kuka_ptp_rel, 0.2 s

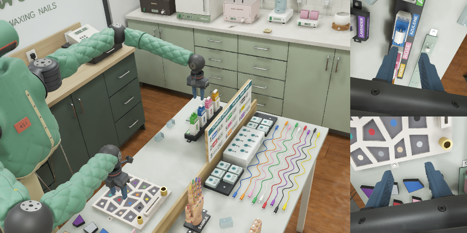R joints 94 31 -115 129 -104 70 23, 513 -22 149, 0 0 -100, 98 -21 0, 50. L joints 83 84 -94 98 88 -79 -88, 657 697 199, 0 0 -100, -98 21 0, 34. Torso joints 827. Base. Camera 1162 -902 1246, -31 76 -57, 94 32 -9

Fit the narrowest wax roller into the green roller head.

R: PTP_REL {A1 -0.01, A2 -0.01, A3 0.00, A4 -0.06, A5 0.03, A6 -0.01, A7 -0.05}
L: PTP_REL {A1 -1.57, A2 2.13, A3 -0.37, A4 -0.15, A5 -0.02, A6 2.07, A7 -0.58}
